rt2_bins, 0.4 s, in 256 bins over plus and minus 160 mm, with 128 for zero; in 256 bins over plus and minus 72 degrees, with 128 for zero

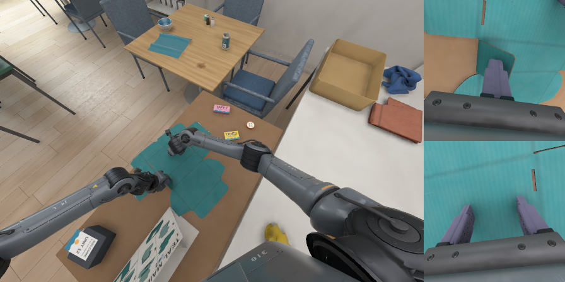R 586 37 19, 36 14 -92, 35 -94 0, 70. L 422 137 57, 10 -26 -96, 33 -90 28, 0. Base. Camera 215 -26 808, 38 -18 -91, -42 -91 0

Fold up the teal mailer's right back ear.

0 128 128 128 128 128 128 65 134 112 108 128 128 128 254 128 128 128
